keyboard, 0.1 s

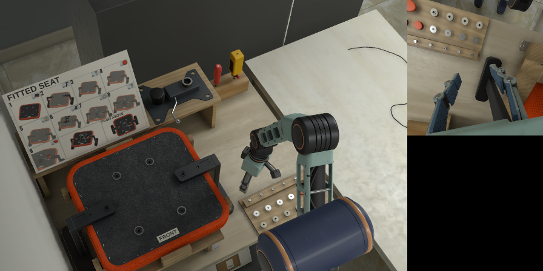R 211 1682 894, -5 100 3, -54 0 -84, 70. Base. Camera 1865, 3 84 54, 100 -3 0

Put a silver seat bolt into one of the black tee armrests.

> d2 f13 s1 e4
